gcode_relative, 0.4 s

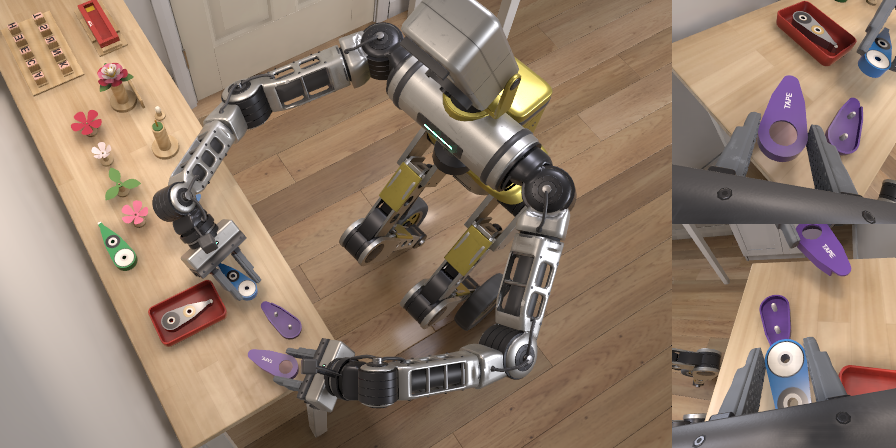R 559 -51 72, -8 76 -64, 99 11 0, 37. L 599 122 71, 35 -71 -62, -90 -44 0, 44. Base. Camera 756 411 1272, -31 -33 -89, -75 67 1

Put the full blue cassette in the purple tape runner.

T1 G91 G1 X-4.4 Y18.2 Z-2.6 A0.0 B0.0 C0.0 S30.8
T2 G91 G1 X0.0 Y0.0 Z0.0 A0.0 B0.0 C0.0 S34.1
